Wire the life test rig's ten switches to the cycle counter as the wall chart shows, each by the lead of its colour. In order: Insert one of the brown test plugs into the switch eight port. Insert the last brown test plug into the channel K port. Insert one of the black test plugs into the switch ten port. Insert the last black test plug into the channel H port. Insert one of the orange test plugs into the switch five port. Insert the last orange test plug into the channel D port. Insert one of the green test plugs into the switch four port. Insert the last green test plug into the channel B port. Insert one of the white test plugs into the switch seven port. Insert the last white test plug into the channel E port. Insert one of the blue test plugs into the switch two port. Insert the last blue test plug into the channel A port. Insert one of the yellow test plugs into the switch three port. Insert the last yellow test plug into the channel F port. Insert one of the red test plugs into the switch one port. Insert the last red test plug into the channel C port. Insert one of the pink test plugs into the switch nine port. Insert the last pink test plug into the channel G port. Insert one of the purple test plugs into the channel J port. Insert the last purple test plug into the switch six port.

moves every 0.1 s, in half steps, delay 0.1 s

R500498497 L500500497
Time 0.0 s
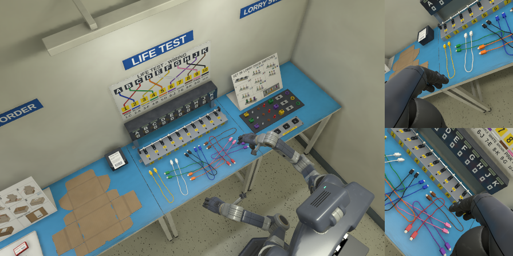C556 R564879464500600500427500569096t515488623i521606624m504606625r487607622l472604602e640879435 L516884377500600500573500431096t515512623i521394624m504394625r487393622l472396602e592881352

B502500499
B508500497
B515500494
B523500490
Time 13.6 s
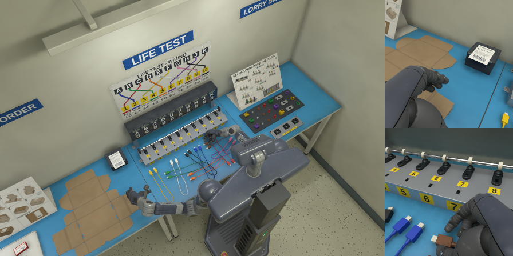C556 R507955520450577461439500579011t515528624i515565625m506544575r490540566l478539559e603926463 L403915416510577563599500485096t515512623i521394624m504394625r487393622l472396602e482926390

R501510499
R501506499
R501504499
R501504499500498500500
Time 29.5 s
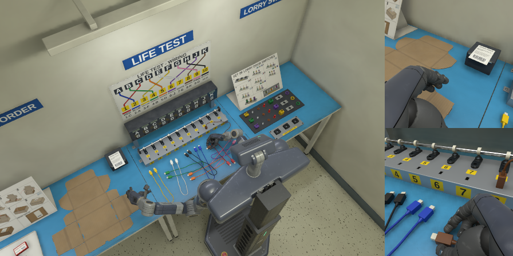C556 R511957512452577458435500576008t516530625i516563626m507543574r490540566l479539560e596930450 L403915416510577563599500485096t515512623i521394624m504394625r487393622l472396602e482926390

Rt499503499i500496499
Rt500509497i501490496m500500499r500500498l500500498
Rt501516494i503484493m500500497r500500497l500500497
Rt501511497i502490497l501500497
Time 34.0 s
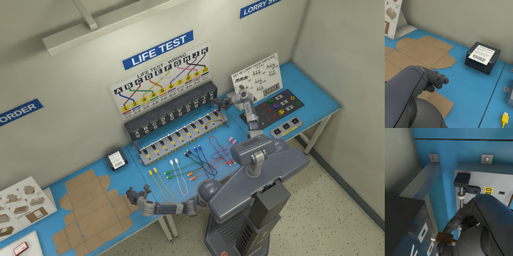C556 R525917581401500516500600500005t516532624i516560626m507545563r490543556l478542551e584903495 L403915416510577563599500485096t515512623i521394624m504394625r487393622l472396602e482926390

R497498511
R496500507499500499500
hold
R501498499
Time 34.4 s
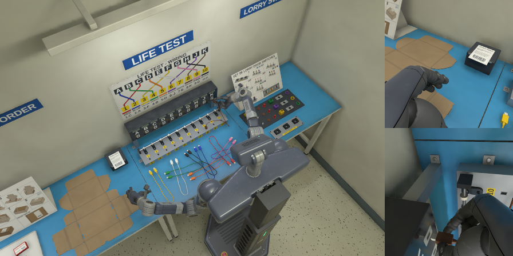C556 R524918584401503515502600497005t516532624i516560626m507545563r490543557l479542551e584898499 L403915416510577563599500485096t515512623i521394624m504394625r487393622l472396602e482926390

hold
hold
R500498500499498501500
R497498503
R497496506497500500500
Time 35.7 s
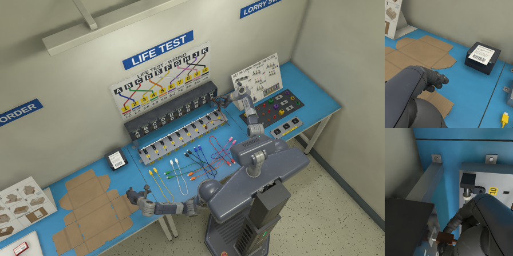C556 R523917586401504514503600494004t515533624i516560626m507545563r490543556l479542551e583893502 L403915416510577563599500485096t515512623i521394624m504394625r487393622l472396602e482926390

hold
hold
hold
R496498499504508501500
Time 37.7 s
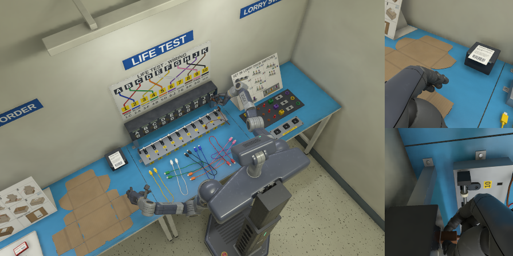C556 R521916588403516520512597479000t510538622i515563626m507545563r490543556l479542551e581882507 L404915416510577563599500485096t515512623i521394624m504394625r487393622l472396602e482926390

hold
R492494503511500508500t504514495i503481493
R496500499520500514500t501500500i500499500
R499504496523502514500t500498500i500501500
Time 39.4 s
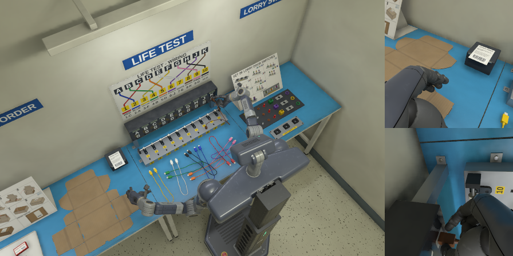C556 R522917588402503522502600496009t509532622i515568626m507545563r490543556l479542551e582896500 L403915416510577563599500485096t515512623i521394624m504394625r487393622l472396602e482926390

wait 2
R513500496
R525500494t500501500
R537498488
R546496478
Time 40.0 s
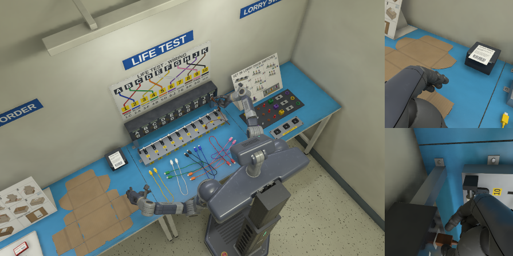C556 R524917587402503522502600496009t509532622i515568626m507545563r490543556l479542551e583898499 L403915416510577563599500485096t515512623i521394624m504394625r487393622l472396602e482926390

R556492460t503499501i500499500m500499504r500499502l500499501e528542471
R560488439t504496501i500499499m500499507r500498506l500499503
R557492422t504496501i500498499m499498507r500499504l500499503
R549496413t503496501m499500504r500497504l500498506
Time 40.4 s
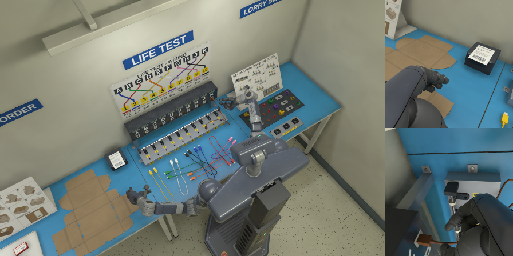C556 R537916576403503522502600496009t512531623i515567626m507543568r490542560l478541553e590911489 L403915416510577563599500485096t515512623i521394624m504394625r487393622l472396602e482926390

R540498416m499501504r500498504l500499503
R533500423l500500503
R526502439m500500502l500500502
R519500455m500500502r500500502l501499502
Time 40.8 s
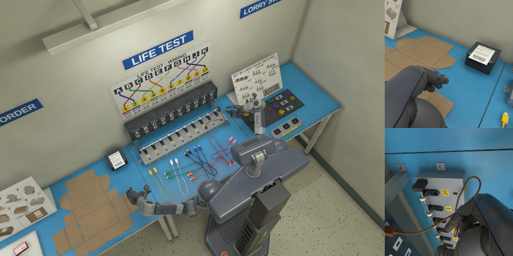C556 R545916560403503522502600496012t514528624i515567625m506544572r490539564l478540557e591919479 L403915416510577563599500485096t515512623i521394624m504394625r487393622l472396602e482926390

R510500476t501500500l500500501
R504500493r500501501l501500501
Rl500500501
hold
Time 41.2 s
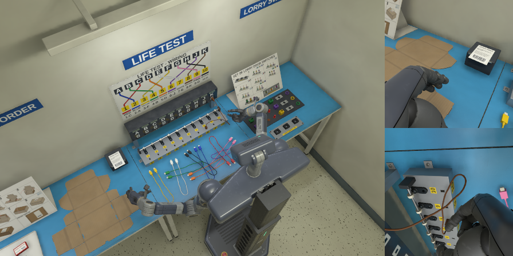C556 R547916554402503522502600496012t515528624i515567625m506543574r490540565l479539559e592921474 L403915416510577563599500485096t515512623i521394624m504394625r487393622l472396602e482926390

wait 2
Rt500499501i500501501
Rt500490502i499511502
Rt500476502i499525501
Rt500466499i500533498
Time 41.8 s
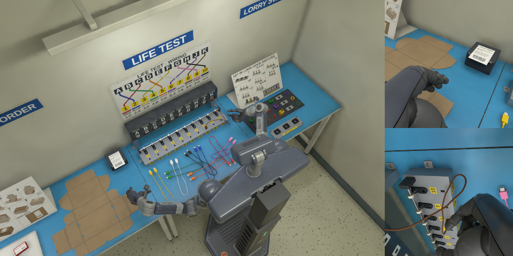C556 R548916554402503522502600496020t515523625i515573627m506544574r490540566l478539560e592921474 L403915416510577563599500485096t515512623i521394624m504394625r487393622l472396602e482926390

Rt500469497i501526497
Ri501516497
hold
hold
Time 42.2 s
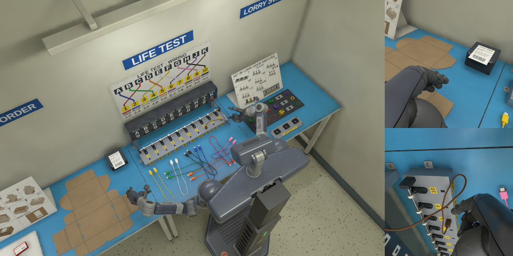C556 R547916554402503522502600496070t515489623i515605624m506544574r490540566l478539560e592921474 L403915416510577563599500485096t515512623i521394624m504394625r487393622l472396602e482926390

hold
B500502500
B500509500
B501518500
B501527500
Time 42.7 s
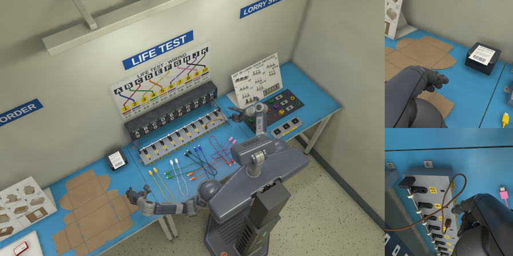C556 R547916554402502522501600496071t515488623i515605624m506544574r490540566l478539560e591921473 L403915415510577563599500485096t515512623i521394624m504394625r487393622l472396602e481926389

B501536501
B501544501
B502551500
B502556500
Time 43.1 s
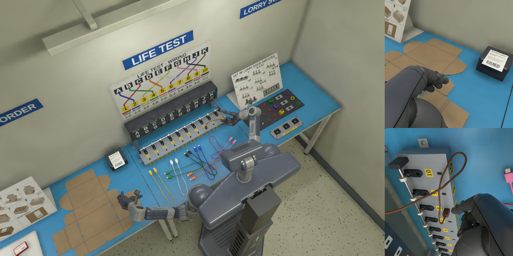C556 R533916546402502521502600496071t515488623i515605624m506544574r490540566l478539560e577921466 L389915407510577563599500485096t515512623i521394624m504394625r487393622l472396602e467926381

B502560501
B502562501
B502564501
B502564501
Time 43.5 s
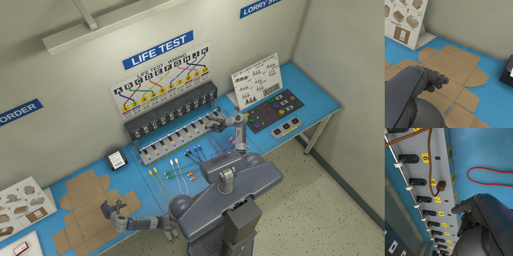C556 R509916533402502521502600496071t515488623i515605624m506544574r490540566l478539560e554921453 L366915394510577563599500485096t515512623i521394624m504394625r487393622l472396602e444926368

B502563500
B501560500
B501556501
B502551501
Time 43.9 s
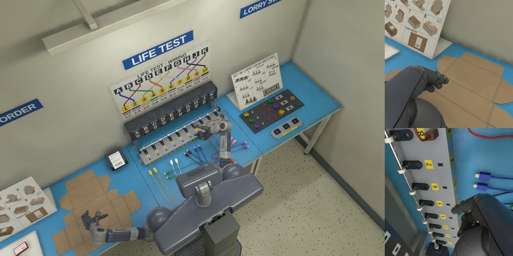C556 R484916519402503521502600496071t515488623i515605624m506544574r490540566l478539560e530921439 L341915379510577563599500485096t515512623i521394624m504394625r487393622l472396602e420926354

B502545500
B501537500
B501528500
B501519500
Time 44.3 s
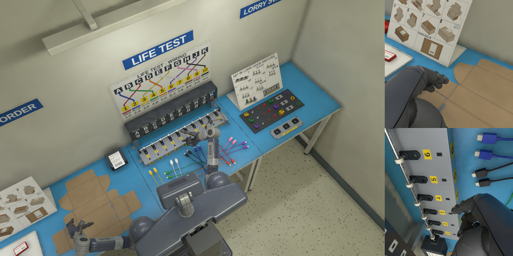C556 R466916508402503521502600496071t515488623i515605624m506544574r490540566l478539560e512921429 L323915369510577563599500485096t515512623i521394624m504394625r487393622l472396602e402926344

B500510500
hold
hold
hold
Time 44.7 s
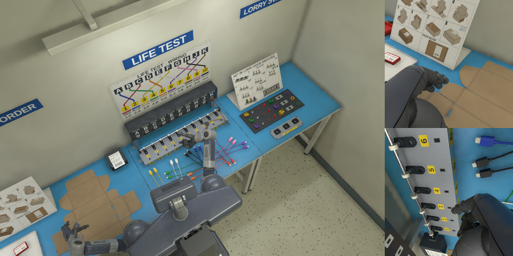C556 R462916506402503521502600496071t515488623i515605624m506544574r490540566l478539560e507921426 L318915366510577563599500485096t515512623i521394624m504394625r487393622l472396602e398926341

hold
hold
R518502487510494496500t500508501i500492501
R539506474520488488500t500511501i500488501
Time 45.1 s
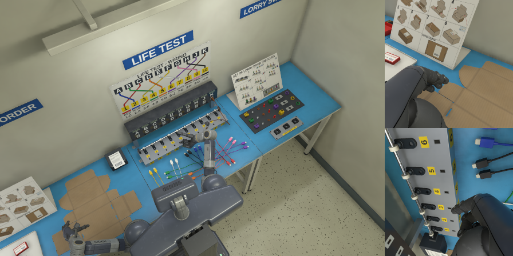C556 R462916506402503521502600496071t515488623i515605624m506544574r490540566l478539560e507921426 L319915366510577563599500485096t515512623i521394624m504394625r487393622l472396602e398926341

R553510466531482483500t500514501i500488501
R558510461539476480500t500511497i500493499
R555508461542474477500t500511491i500492490
R551508466542474477500t501513483i500490485
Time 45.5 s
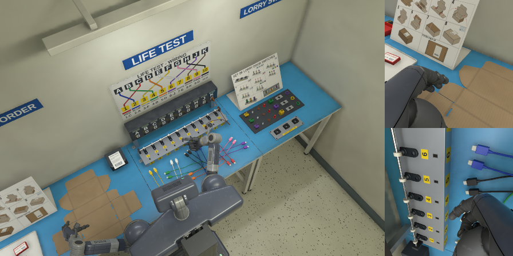C556 R472918498401511509513597519050t515502624i515591626m506544574r490540566l478539560e511924420 L319915366510577563599500485096t515512623i521394624m504394625r487393622l472396602e398926341

R546508470542472477500t501510485i501489483
R544508470542472477500t501511490i501490490
R541506470544474476500t500511496i501490496
R541504470544474476500t501511499i501490499
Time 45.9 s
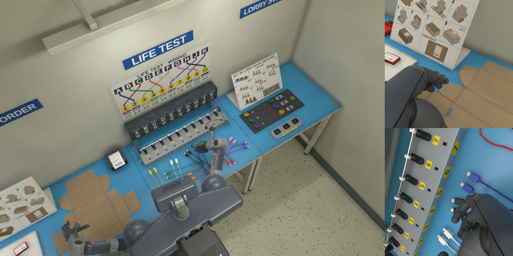C556 R483921491404529495522582553029t516517607i516577608m506544574r490540566l478539560e514927414 L319915366510577563599500485096t515512623i521394624m504394625r487393622l472396602e398926341

R539504471542472477500t501509500i501492500
R538506470542472477500t501506500
R536506471542474477500i500496500
R536506471542474477500t499495499i500497499
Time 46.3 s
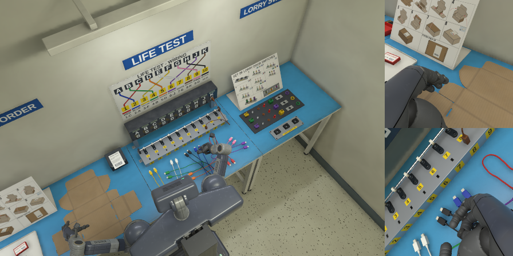C556 R492923484413549489521555581012t517528607i517567608m506544574r490540566l478539560e515929406 L319915366510577563599500485096t515512623i521394624m504394625r487393622l472396602e398926341

R538506470544474476500t499497500i500498500
R538506470544474476500t500501500
R536508469542472477500t501503500
R536510469541472476500t501500500i500498500
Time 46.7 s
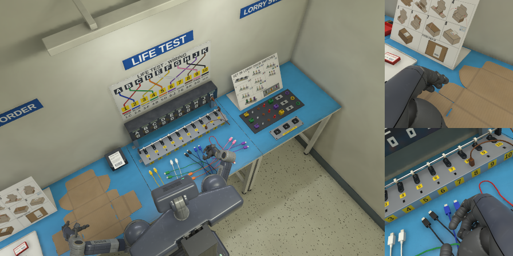C556 R500925478427567493511522597012t517527606i518564608m506544574r490540566l478539560e514930397 L319915366510577563599500485096t515512623i521394624m504394625r487393622l472396602e398926341

R536510471532470470500t500503499i501495498m500500499r500500499l500500499
R536510471522466466500t500502500i500499500m500500501r500500501l501500500
R538510470517464463500t500503499i500498499m501500500r499500500l500500499
R538514467514464460500t500500501i500502501m500500501r500500501l500500501
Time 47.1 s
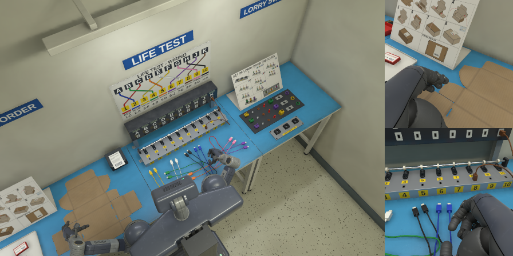C556 R509928471445583496489497599007t517530606i518562607m506543573r490540565l479539559e513931392 L319915366510577563599500485096t515512623i521394624m504394625r487393622l472396602e398926341

R539518466514466457500
R541524467514466457500
R539536466512464459500
R535550467512466462500
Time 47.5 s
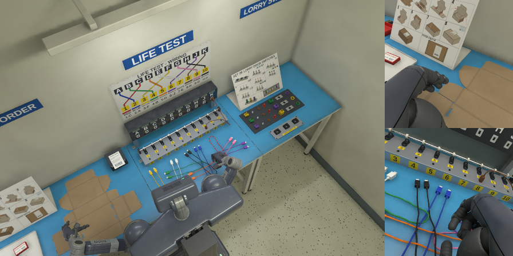C556 R519933464476597495461495592008t517530607i518563608m506543574r490540566l478539560e512931392 L319915366510577563599500485096t515512623i521394624m504394625r487393622l472396602e398926341

R524558479510474470500
R513558490505484480500
R504548496504492490500
R501534499
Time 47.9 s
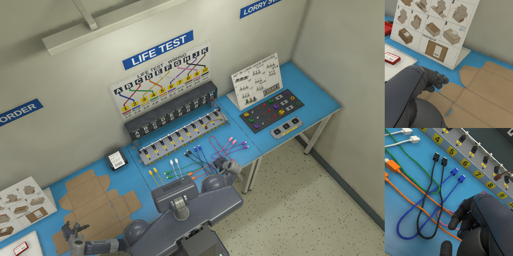C556 R525945460499600499443500582008t517530607i518563608m506543574r490540566l478539560e509930383 L319915366510577563599500485096t515512623i521394624m504394625r487393622l472396602e398926341

R501518499
hold
hold
hold
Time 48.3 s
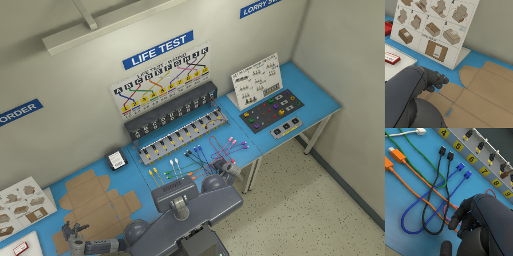C556 R525950459500600500442500582008t517530607i518563608m506543574r490540566l478539560e508930380 L319915366510577563599500485096t515512623i521394624m504394625r487393622l472396602e398926341

hold
hold
R501500501
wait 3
R487510496
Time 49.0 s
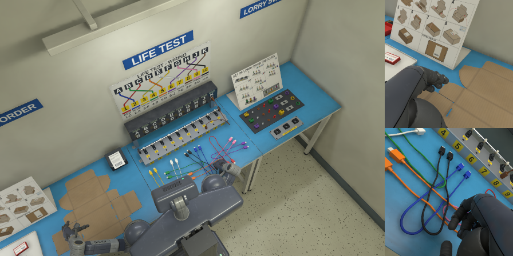C556 R525950460500600500442500582008t517530607i518563608m506543574r490540566l478539560e508930380 L319915366510577563599500485096t515512623i521394624m504394625r487393622l472396602e398926341

R476522493
R477532492
R484538493
R493534496
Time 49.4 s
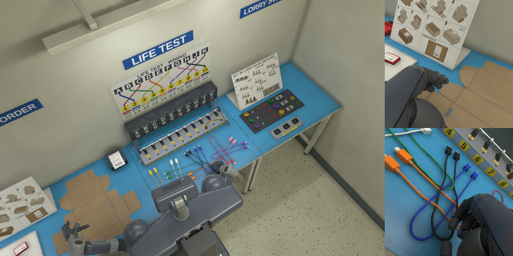C556 R520956459500600500442500582008t517530607i518563608m506543574r490540566l478539560e507929376 L319915366510577563599500485096t515512623i521394624m504394625r487393622l472396602e398926341

R499528499
R501520499
R501514499
hold
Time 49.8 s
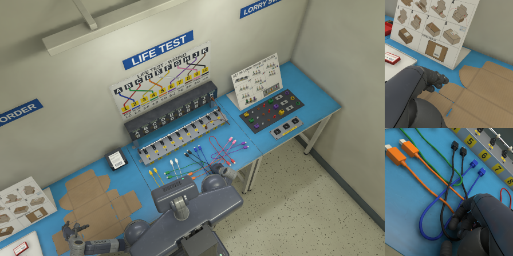C556 R520961458500600501442500582008t517530607i518563608m506543574r490540566l478539560e506928372 L319915366510577563599500485096t515512623i521394624m504394625r487393622l472396602e398926341

Ri499500500
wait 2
Rt500505500i500496501 L503498500
hold
Ri500495500
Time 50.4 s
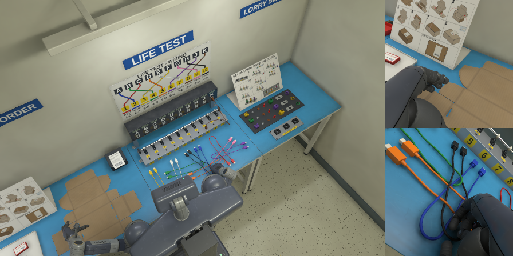C556 R520961458500600501442499582007t517531607i518563608m506543574r490540566l478539560e506928372 L319915366510577563599500485096t515512623i521394624m504394625r487393622l472396602e398926341

R503506497i500495500
Rt500502500i500495500
Rt500499500i500495500
Rt500497500i500495500
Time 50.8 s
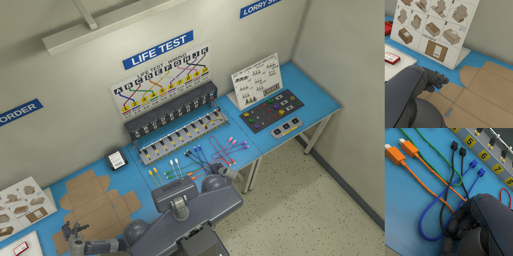C556 R520961459500600501442499582001t517535607i518558608m506543574r490540566l478539560e506928372 L319915366510577563599500485096t515512623i521394624m504394625r487393622l472396602e398926341

Ri500495500
hold
Ri500496500
Ri500496500
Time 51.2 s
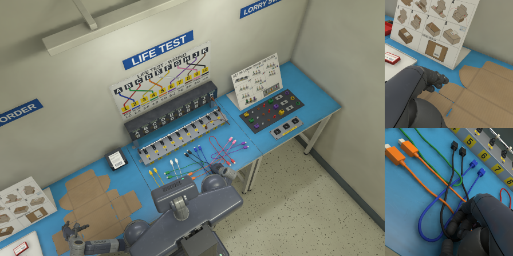C556 R519961459500600501442499582001t517532606i519554608m506543574r490540566l478539560e506928372 L319915366510577563599500485096t515512623i521394624m504394625r487393622l472396602e398926341

hold
Ri500496500
hold
Rt501504499i501498499m500500499r500500499l501500499
